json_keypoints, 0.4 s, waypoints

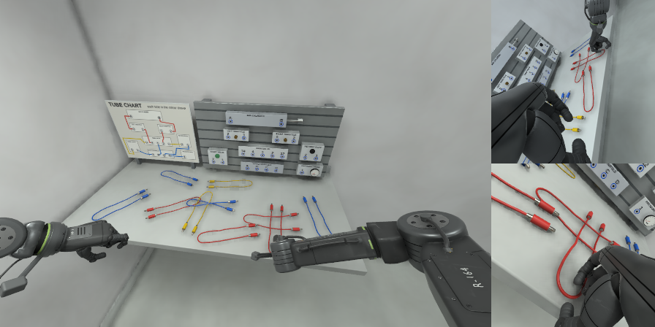R 489 -136 4, 0 0 -100, 97 -26 0, 15, tips 14 20 90, 14 59 92, 5 37 63, -8 34 56, -18 33 50. L 420 306 195, 16 -7 -98, -47 87 -14, 14, tips 14 -21 91, 14 -58 91, 5 -36 63, -8 -34 56, -18 -33 50. Base. Head -4 34. Camera 141 -5 639, 82 -6 -57, -7 -100 0
{"right": {"points": [488.7, -136.2, 124.2, 472.2, -131.7, 4.2, 506.2, -140.8, 4.3], "thumb": [14.0, 20.0, 90.3], "index": [14.0, 58.9, 91.7], "middle": [5.5, 36.6, 62.6], "ring": [-8.3, 33.9, 55.6], "little": [-18.2, 32.9, 49.6]}, "left": {"points": [400.6, 314.5, 312.7, 411.9, 321.0, 192.2, 428.0, 291.4, 196.9], "thumb": [13.8, -20.7, 90.7], "index": [14.1, -58.5, 91.4], "middle": [4.8, -36.2, 62.7], "ring": [-8.5, -33.6, 55.6], "little": [-18.1, -33.2, 50.1]}, "base": [0.0, 0.0, 0.000], "head": [-0.068, 0.601]}

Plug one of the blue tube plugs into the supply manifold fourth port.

{"right": {"points": [489.1, -146.5, 204.2, 471.4, -141.8, 84.3, 505.7, -150.7, 84.1], "thumb": [13.7, 19.4, 90.6], "index": [14.0, 57.9, 91.7], "middle": [5.5, 36.6, 62.7], "ring": [-8.3, 34.0, 55.9], "little": [-17.3, 32.9, 50.1]}, "left": {"points": [400.3, 313.5, 313.1, 411.5, 320.3, 192.6, 427.9, 290.2, 197.3], "thumb": [13.8, -19.8, 90.6], "index": [13.7, -58.4, 91.3], "middle": [5.3, -36.2, 62.7], "ring": [-8.5, -33.7, 54.6], "little": [-17.6, -32.9, 49.2]}}
